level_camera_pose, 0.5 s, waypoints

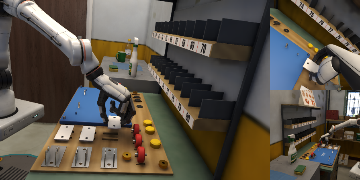R -43 359 686, 1 100 0, 99 -1 11, 44, tips 21 37 176, 33 103 178, 9 103 177, -14 57 84, -30 57 76. Base. Camera 423, 4 31 95, 99 -12 0
R489590422501600500599499511044t500500500i500500500m500500500r500500500l500500500 B500500500

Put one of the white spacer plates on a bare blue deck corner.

R493585452501600500599499511029t502522494i499490498m500490497r499503496l500502496
